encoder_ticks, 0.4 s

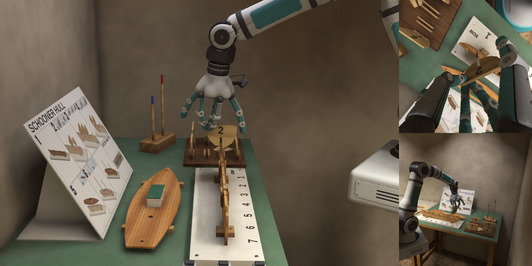R joints -26 16 101 -4 55 -81, 563 226 176, 16 1 -99, -33 94 -4, 2, tips 0 -10 146, 90 -29 145, 6 7 147, -6 7 147, -89 -29 145. Torso joints 574. Base. Camera -173 1214 517, 59 -76 -28, -79 -62 1
1756,2225,3196,2000,2673,1123,2,0,-10,146,90,-29,145,6,7,147,-6,7,147,-89,-29,145,574,0,0,2048

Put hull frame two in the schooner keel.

1706,2209,3222,2024,2660,988,1,0,7,135,89,-28,145,-6,-8,135,4,-5,138,-89,-29,145,574,0,0,2048
